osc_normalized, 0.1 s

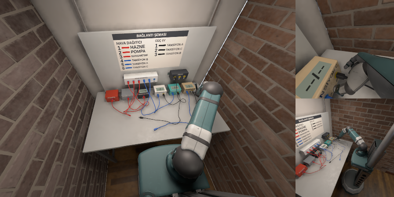R 685 -410 44, 69 20 -69, 4 -97 -24, 39, tips 15 9 124, 15 84 125, 6 44 74. Base. Head -7 50. Camera 16 164 811, 64 -8 -77, -12 -99 0

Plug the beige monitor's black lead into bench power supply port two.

[-0.039, -0.014, 0.032, 0.003, -0.002, -0.010, 0.18, 0.000, 0.000, 0.000, 0.000, 0.000, 0.000, 0.000, 0.000, 0.000, 0.000, 0.000, 0.000, 0.000, 0.000]
